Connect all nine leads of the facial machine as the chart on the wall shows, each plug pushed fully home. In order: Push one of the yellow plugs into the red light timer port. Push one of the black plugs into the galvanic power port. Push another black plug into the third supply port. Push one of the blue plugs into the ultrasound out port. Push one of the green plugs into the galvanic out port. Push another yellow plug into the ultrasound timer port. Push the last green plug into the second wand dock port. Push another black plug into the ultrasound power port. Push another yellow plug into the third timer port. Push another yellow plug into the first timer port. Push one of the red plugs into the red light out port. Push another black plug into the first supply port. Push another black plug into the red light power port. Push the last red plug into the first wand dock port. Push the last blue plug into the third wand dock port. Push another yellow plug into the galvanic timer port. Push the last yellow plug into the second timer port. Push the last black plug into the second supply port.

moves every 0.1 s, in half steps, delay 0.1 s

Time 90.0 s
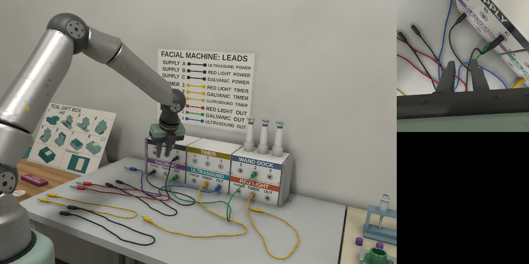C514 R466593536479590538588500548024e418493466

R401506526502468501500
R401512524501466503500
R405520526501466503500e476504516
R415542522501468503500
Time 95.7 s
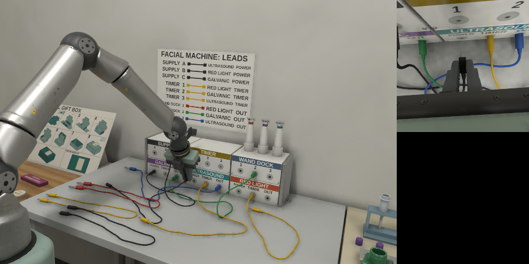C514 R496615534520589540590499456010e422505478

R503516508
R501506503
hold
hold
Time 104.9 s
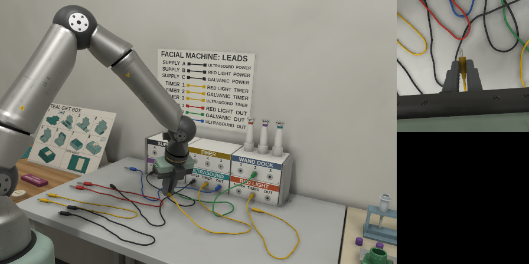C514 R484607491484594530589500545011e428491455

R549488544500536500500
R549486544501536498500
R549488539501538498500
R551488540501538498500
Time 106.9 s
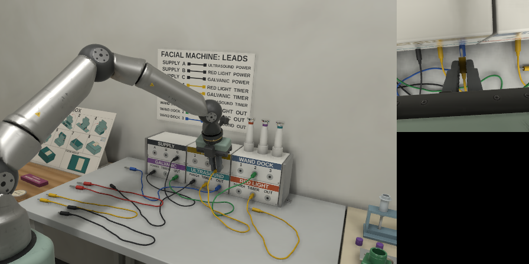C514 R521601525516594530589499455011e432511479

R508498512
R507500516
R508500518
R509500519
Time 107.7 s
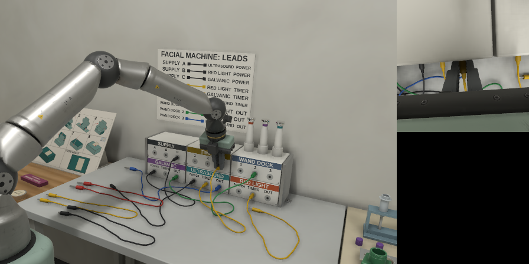C514 R523600530514595529589500455011e436516481

R511500520
R505500509
R501500498
R499500497
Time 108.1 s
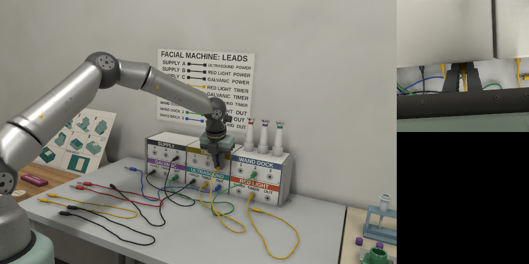C514 R523600530515594530589500455011e435516481

hold
hold
R499500497500500500512
hold
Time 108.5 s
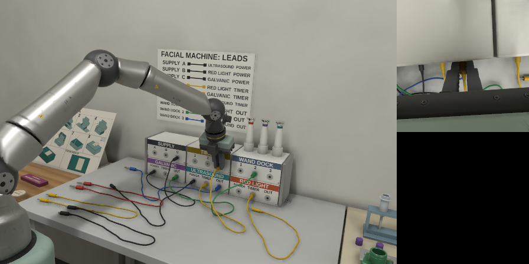C514 R523600530516594531589500455016e435515480

R500498500
hold
R500498500
R501496498
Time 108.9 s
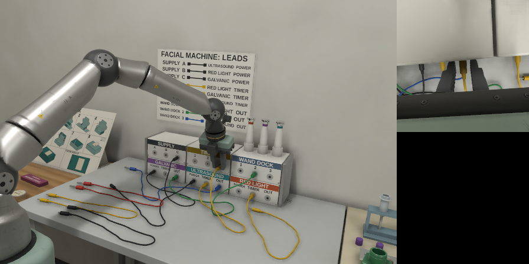C514 R523600530516594531589500455023e435514480

R498488495
R495474491
R489460480
R482450465
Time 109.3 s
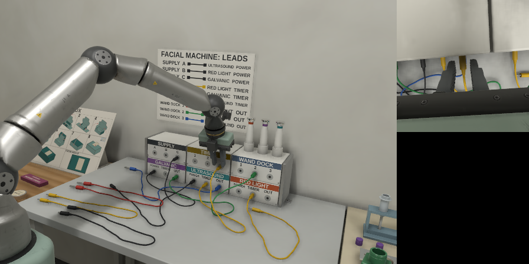C514 R522595527516594531589500455023e433511478

R473448446e465450470
R464452429
R461462426
R465472432
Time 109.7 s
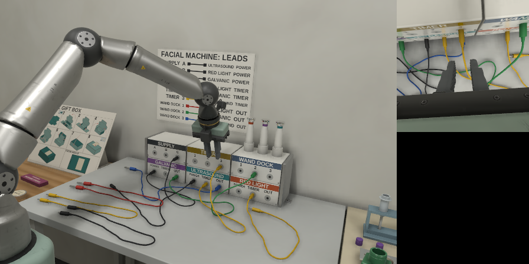C514 R515584513516593532589500455023e424498469

R473482446497500501500
R480488459
R488492476
R496496490
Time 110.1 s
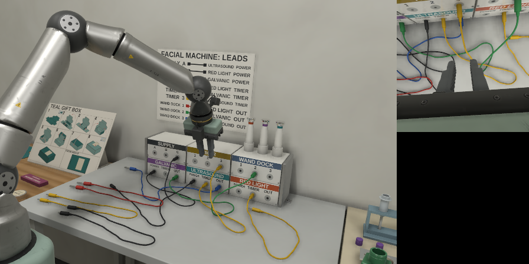C514 R510581504516594531589499454023e420492463

hold
hold
B501495500
B502483500
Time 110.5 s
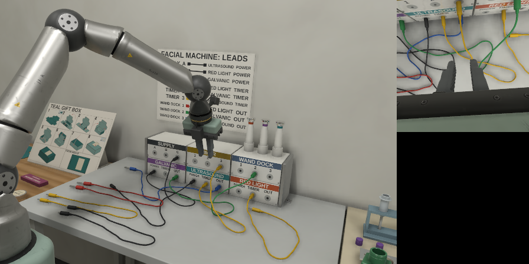C514 R510581504516594530589499455023e421492462

B503469500
B504460500
B504461500
B503472500
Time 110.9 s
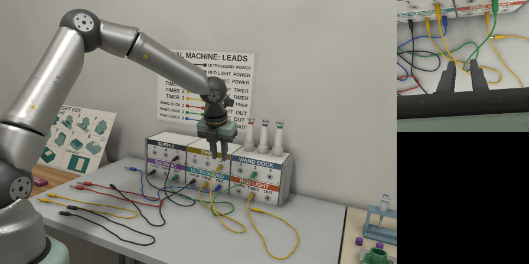C514 R525581496516594530589500454023e434492455

hold
hold
hold
hold
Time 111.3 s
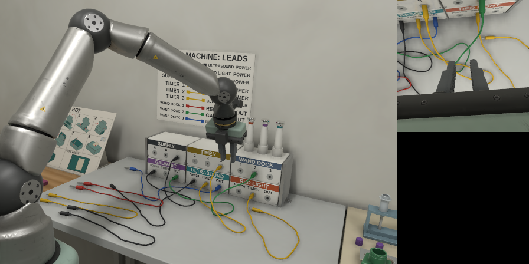C514 R527581495516594530589500455023e437492454

hold
hold
hold
R500498500
R504492502500494500500
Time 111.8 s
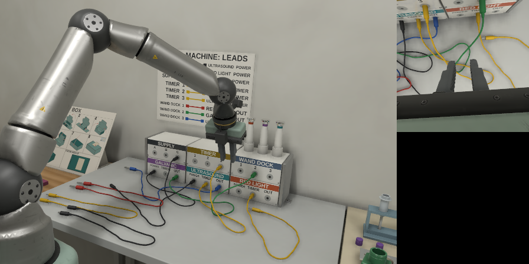C514 R527581495516594530589500454023e437492454

R508482501500486500500
R516476502500478500500
R520474504500472500500
R530478506500468500500
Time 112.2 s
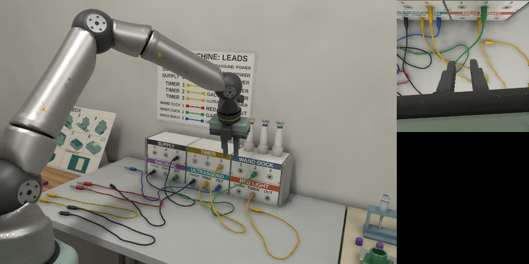C514 R529577496512594532594499466023e439492453

R540482508500466500500
R546490508500464500500
R545498507500464500500
R543510507500466500500
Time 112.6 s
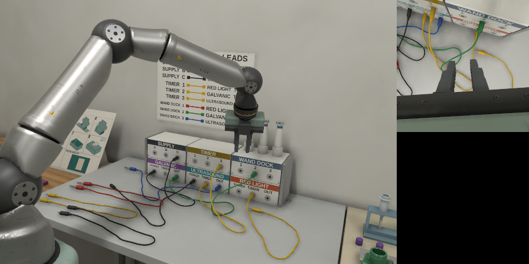C514 R539574498502594534600500496023e453499453

R541520506500466500500
R535530504502464501500
R527538502502464501500
R518542503500464500500e545548507
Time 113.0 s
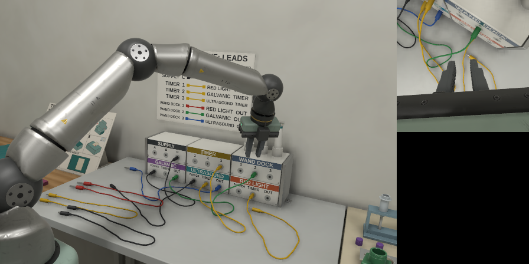C514 R547580498492594533597500523023e466509454

R514546503500464500500e537548509
R513548501500466500500
R511548500500466500500
R509548499500464500500
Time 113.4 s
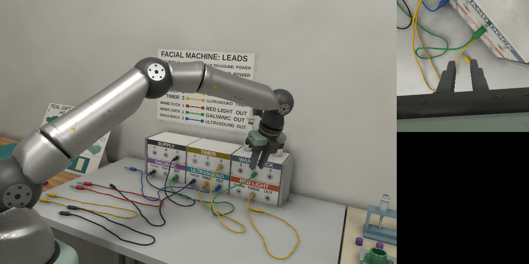C514 R550589499484594530589500546023e473517455

R506548500500464500500
R507548499500466500500
R507548499500466500500
R507548499500464500500
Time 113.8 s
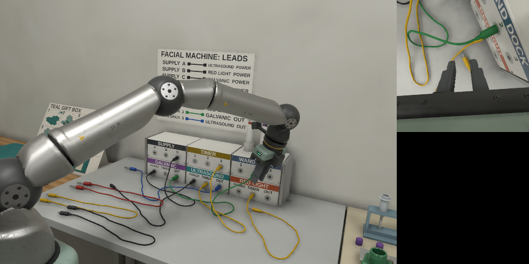C514 R551601498476594524571500571023e482531455

R507548499500464500500
R507542499500470500500
R504538500500476500500
R502532501500484500500
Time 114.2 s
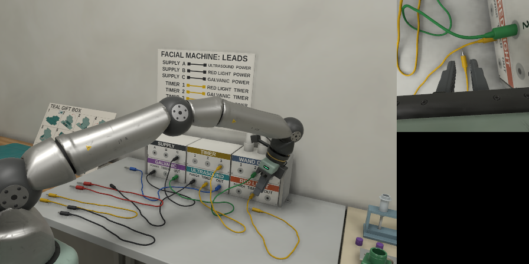C514 R553610498471594518553501585023e486540454

R502528501500492500500
R500516500
hold
hold
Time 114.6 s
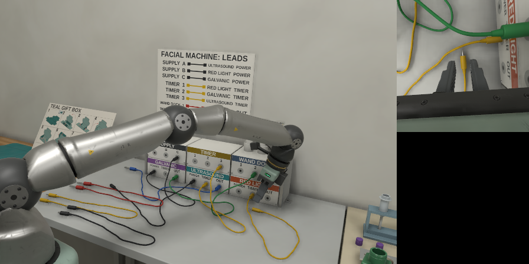C514 R553614498470594516548501587023e488545455

hold
R500518500
R500534500503500499500
R501542503
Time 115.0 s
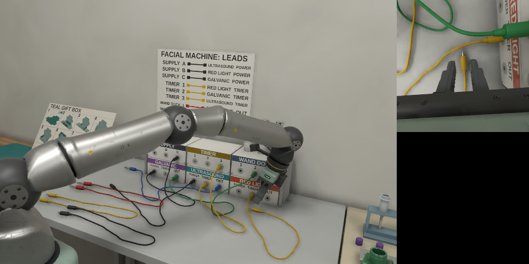C514 R553617498470594516549500587023e488546455

R500538500
R500528500
R500514500
hold
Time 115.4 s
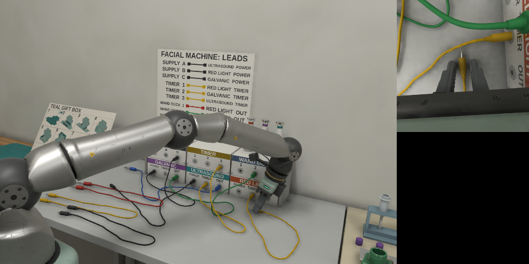C514 R553624498470594517549499587023e489549455

hold
R500500500500498500477
hold
hold
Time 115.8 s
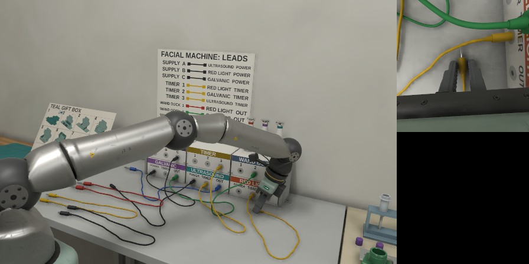C514 R553624499470594517548499588010e489549455

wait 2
R500498500
R500494500
R500484500
R498472499500502500500
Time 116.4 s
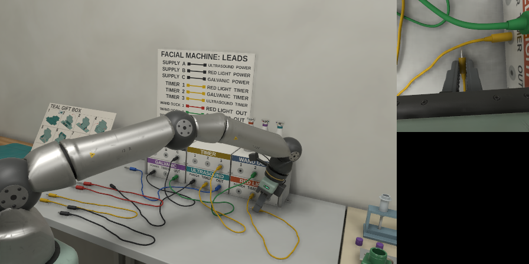C514 R553623498470594517548499588010e489549455

R492456494500510500500e480452507
R482444486500518500500
R469434476500526500500
R457432467500532500500
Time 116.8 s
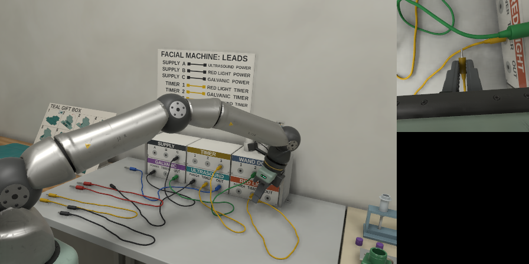C514 R550613496472594520556499583010e485539456

R449434462498534499500
R445438460497534501500
R441442465499534502500
R436446472499534502500
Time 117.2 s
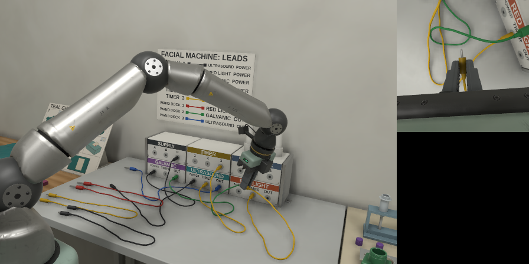C514 R537597487480594527578499562010e467509452

R426456485499534502500e419426486
R420466500500534500500e414434488
R417478518500534500500
R417488529499534502500
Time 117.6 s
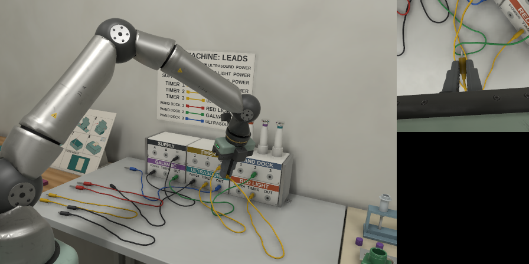C514 R519589487488594532592499539010e449494448

R419496538499534502500
R421498541500534500500
R422500543500534500500
R423500546500534500500
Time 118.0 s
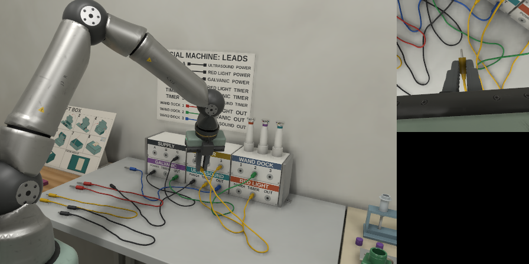C514 R504589495495594534599499517010e437487446

R432506556500534500500e444488505
R443510565500534500500
R468518578499534502500
R494522584500536500500
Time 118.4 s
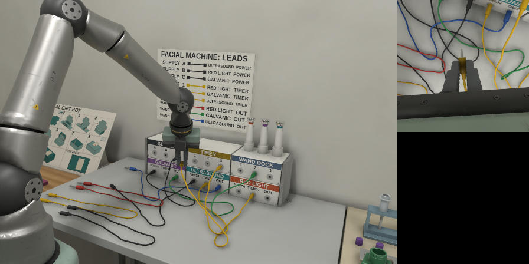C514 R490591511505594534599500487010e424486450

R512528587500536500500
R522528583502534501500
R527526572503530499500e494550567
R524524557501524498500e494546558
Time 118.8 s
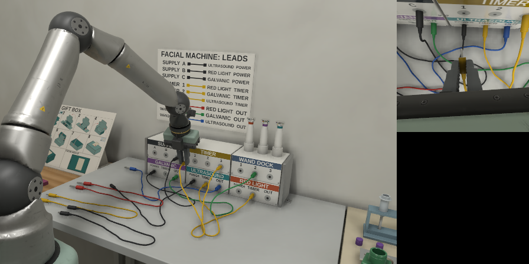C514 R494597528513594532592500462010e422496465

R519520544500516500500e500536543
R516516530502508501500
R509508515
hold
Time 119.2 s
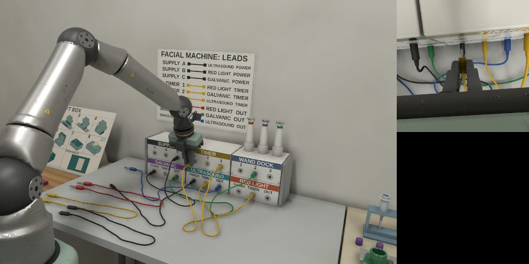C514 R497601536516594531589500455010e423502472

hold
hold
R501500503498500499500
R503500508
R504502512
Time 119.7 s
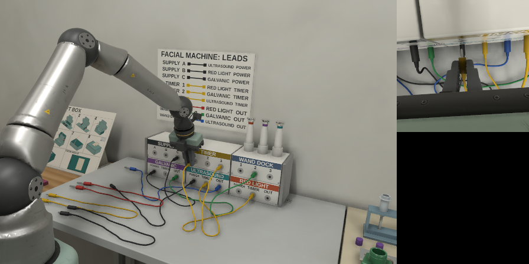C514 R497601536516594531589500455010e423502472

R507500514
R509500515
R508500516
R508500518
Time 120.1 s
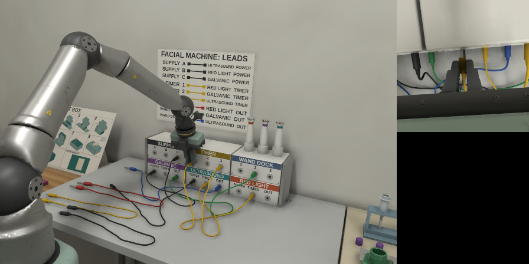C514 R499601539516594530589499455010e424505475

R509500519
R511500522
R512500524
hold
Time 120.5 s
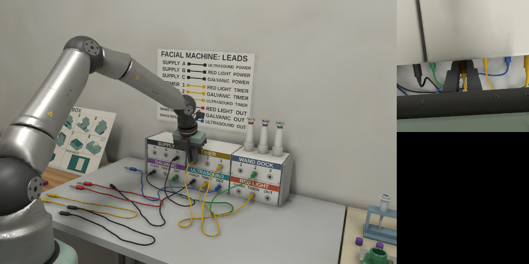C514 R500601542515594529589500455010e425507476

hold
R505502509
R500502500
R499502497
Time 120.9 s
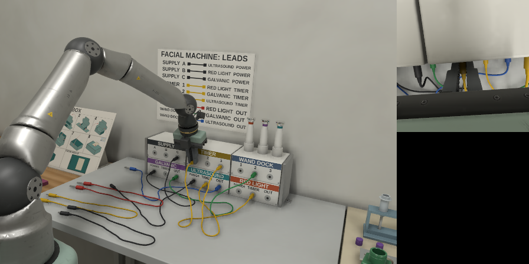C514 R500601542515594529589500455010e425506476

hold
hold
R499500497499500502514
hold
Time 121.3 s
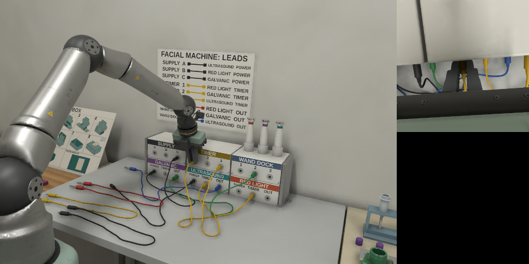C514 R500601542516594531589499455010e425506475

hold
R499500502
R499500502
R498498499
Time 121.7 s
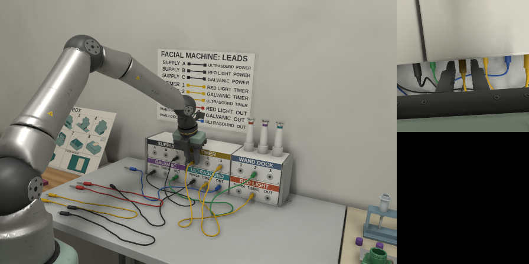C514 R500601541516594531589500455024e425506475

R498488495
R495472491
R485464489500494500500
R470466488501484498500e482472475
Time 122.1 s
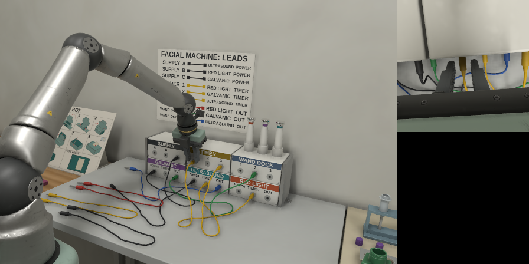C514 R499597540515594531590500456024e423502473

R456476491503474499500
R441486495504468500500
R436494498504466500500
R433502501504464500500
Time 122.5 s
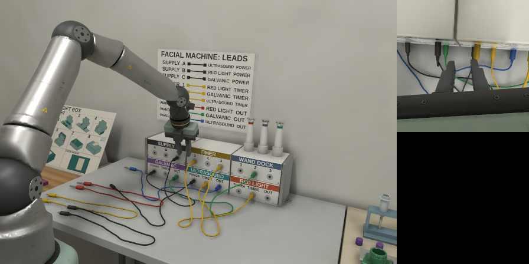C514 R488592539509593536597500475024e421495465

R431506500504464500500
R433506501504464500500
R433506501504464500500
R433508501504466502500e495490487
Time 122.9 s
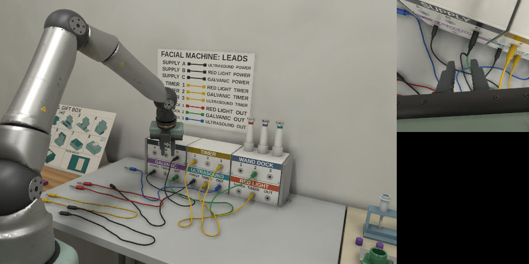C514 R473593539499592540600499503024e420491459

R433508501504466502500
R430510502504464502500
R433508501504464502500
R434508499504466502500
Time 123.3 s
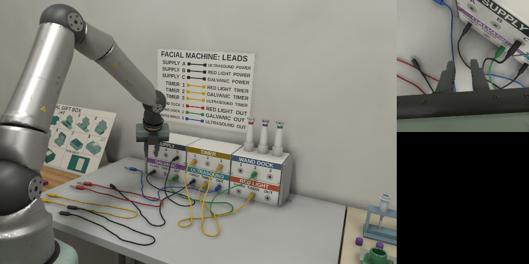C514 R459595539489590541597500526024e420489457

R434508499503466503500
R432508498503464503500
R432508498505464504500
R432508498505466504500
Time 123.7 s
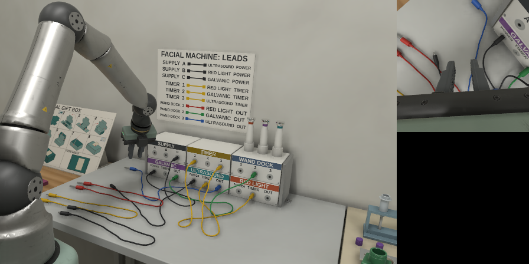C514 R442597539475589539584500554024e420488456

R434508499503466503500
R432508498503466503500
R432508496503464503500e489506511
R432510496502464505500
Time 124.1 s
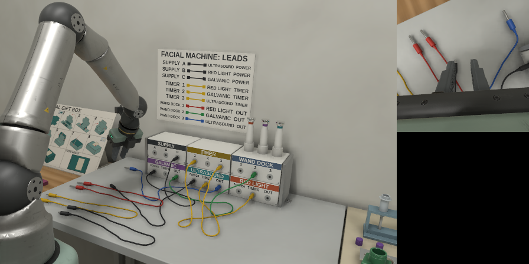C514 R427599538463587533567500574024e419489457

R434512499502466505500
R436514498502466505500
R437522496502464505500
R444532494503464503500
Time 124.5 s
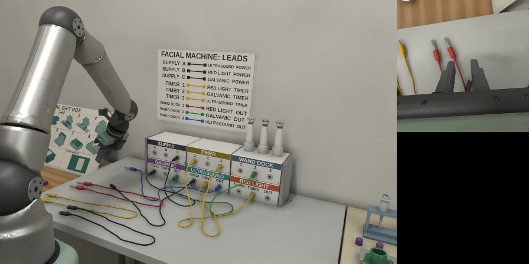C514 R414601538454585524547500588024e418491460

R457538495501468503500
R471540497500474504500
R484540498500480504500
R493534497499488502500
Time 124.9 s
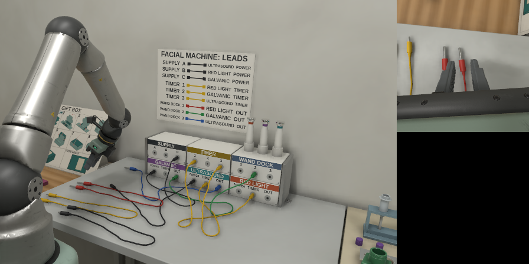C514 R404610537446583512522501597024e419498468

R496524498500494500500
hold
R502502501
hold
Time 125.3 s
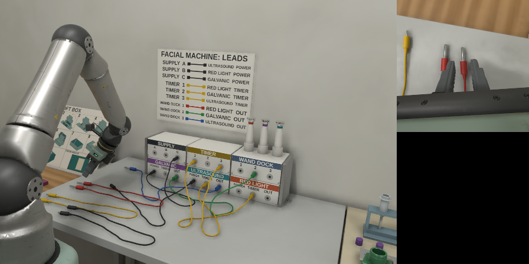C514 R403614536445583510518501598024e420500470

hold
R500516500
R500532500e500516515
R500540500502500501500e501518520
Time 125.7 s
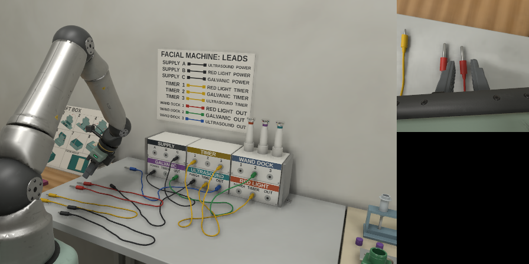C514 R403617537445583510518501598024e420501471

R498536499e504518517
R500526500
R500514500
R500504500
